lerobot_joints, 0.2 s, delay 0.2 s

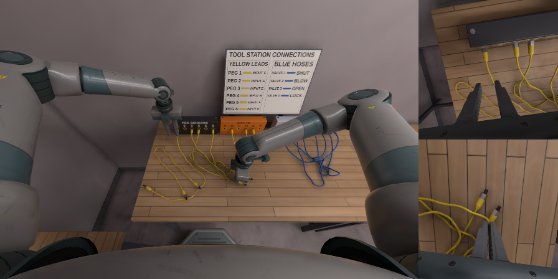R joints 82 31 -120 126 62 -68 -161, 410 -133 25, 0 -1 -100, -99 12 0, 5. L joints 96 32 -118 96 92 -65 62, 624 190 119, 0 0 -100, 0 -100 0, 30. Torso joints 834. Base. Head 0 52. Camera 129 2 702, 61 0 -79, 0 -100 0
{"right_j1.pos": 81.6, "right_j2.pos": 31.2, "right_j3.pos": -120.1, "right_j4.pos": 125.9, "right_j5.pos": 62.4, "right_j6.pos": -68.0, "right_j7.pos": -160.9, "right_grip.pos": 4, "left_j1.pos": 95.6, "left_j2.pos": 32.1, "left_j3.pos": -117.7, "left_j4.pos": 95.7, "left_j5.pos": 92.4, "left_j6.pos": -65.0, "left_j7.pos": 61.9, "left_grip.pos": 24, "t1.pos": 833.6, "forward.pos": 0.0, "left.pos": 0.0, "turn_left.pos": 0.0, "pan.pos": -0.1, "tilt.pos": 52.0}

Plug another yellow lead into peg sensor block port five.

{"right_j1.pos": 80.7, "right_j2.pos": 31.8, "right_j3.pos": -120.5, "right_j4.pos": 125.8, "right_j5.pos": 60.8, "right_j6.pos": -67.2, "right_j7.pos": -160.9, "right_grip.pos": 18, "left_j1.pos": 95.6, "left_j2.pos": 32.0, "left_j3.pos": -117.7, "left_j4.pos": 95.6, "left_j5.pos": 92.6, "left_j6.pos": -65.1, "left_j7.pos": 61.9, "left_grip.pos": 24, "t1.pos": 832.8, "forward.pos": 0.2, "left.pos": -0.2, "turn_left.pos": 0.0, "pan.pos": -0.1, "tilt.pos": 52.0}
